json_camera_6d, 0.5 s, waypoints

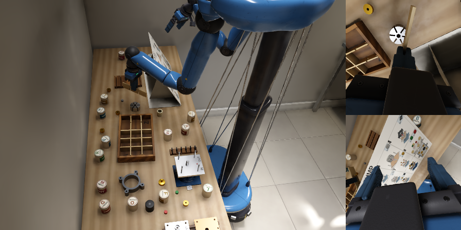R 3 -508 1663, -50 46 74, 64 -39 67, 94. L -215 -153 1592, -5 70 71, 50 -60 63, 4. Base. Camera 2017, 5 -71 -71
{"right": {"position": [0.003, -0.508, 1.663], "rotation": [-0.589, -0.803, 0.098, 0.636, -0.385, 0.668], "gripper": 0.094}, "left": {"position": [-0.215, -0.153, 1.592], "rotation": [-0.864, -0.388, 0.322, 0.502, -0.597, 0.626], "gripper": 0.004}, "base": [0.000, 0.000, 0.000]}

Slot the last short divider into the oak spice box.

{"right": {"position": [0.003, -0.508, 1.663], "rotation": [-0.588, -0.803, 0.097, 0.637, -0.386, 0.668], "gripper": 0.094}, "left": {"position": [-0.197, -0.004, 1.516], "rotation": [-0.996, 0.017, -0.090, -0.075, -0.707, 0.703], "gripper": 0.000}, "base": [0.000, 0.000, 0.000]}
